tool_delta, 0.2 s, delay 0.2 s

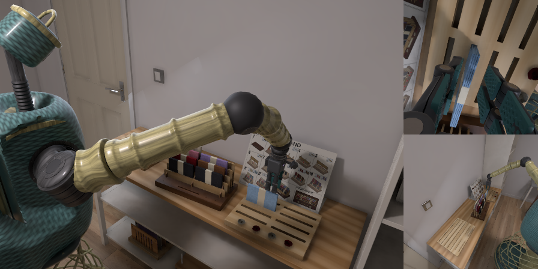R 341 805 1098, -1 100 0, -56 0 -83, 32. Base. Camera 1744, 1 45 89, 100 -3 0

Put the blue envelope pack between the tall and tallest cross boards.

R500499513 B500500500
